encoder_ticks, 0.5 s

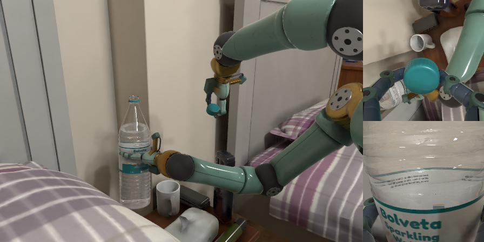R joints 46 15 -15 86 129 63 -19, 604 -307 273, 71 -70 -7, -70 -70 -14, 78, tips 0 -40 97, 0 49 96. L joints 153 -15 -120 73 -21 46 173, 399 -232 411, 10 -48 -87, -34 80 -49, 24, tips 0 16 95, 0 -19 96. Torso joints 129. Camera 504 416 605, -4 -95 -32, -100 4 0
2570,2223,1879,3024,3514,2766,1828,78,0,-40,97,0,49,96,3786,1874,685,2878,1808,2567,4012,24,0,16,95,0,-19,96,129

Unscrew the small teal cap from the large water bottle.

2576,2205,1923,2949,3451,2687,2053,63,0,4,85,0,-24,73,3786,1874,685,2879,1808,2565,4013,9,0,-11,79,0,20,69,130
